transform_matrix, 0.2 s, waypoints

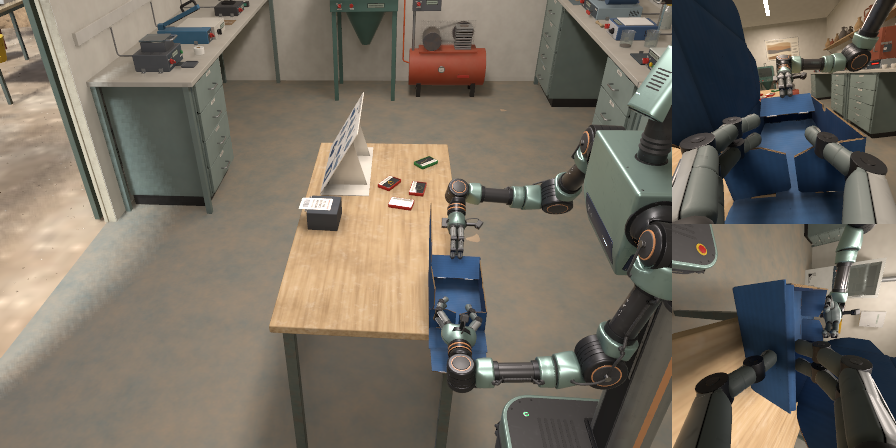R 437 -207 873, 4 88 -47, 1 47 88, 18, tips 0 -17 143, 12 18 145, -12 18 146. L 450 32 883, -3 -100 1, -99 3 -16, 48, tips 0 32 145, 12 -34 147, -12 -33 146. Base. Camera 624 1211 1955, 11 -82 -56, -99 -10 -4
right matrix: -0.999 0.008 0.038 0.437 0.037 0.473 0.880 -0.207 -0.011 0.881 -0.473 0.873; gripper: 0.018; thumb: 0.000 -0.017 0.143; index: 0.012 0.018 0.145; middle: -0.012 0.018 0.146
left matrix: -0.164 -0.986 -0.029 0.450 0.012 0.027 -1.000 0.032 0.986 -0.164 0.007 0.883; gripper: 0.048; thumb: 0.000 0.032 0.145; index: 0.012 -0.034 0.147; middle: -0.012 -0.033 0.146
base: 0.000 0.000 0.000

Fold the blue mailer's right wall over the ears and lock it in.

right matrix: -1.000 0.014 0.023 0.436 0.027 0.410 0.912 -0.207 0.003 0.912 -0.411 0.865; gripper: 0.003; thumb: 0.000 -0.010 0.142; index: 0.012 0.012 0.143; middle: -0.012 0.011 0.143
left matrix: -0.155 -0.987 -0.028 0.450 0.007 0.027 -1.000 0.033 0.988 -0.155 0.002 0.874; gripper: 0.052; thumb: 0.000 0.034 0.146; middle: -0.012 -0.034 0.147
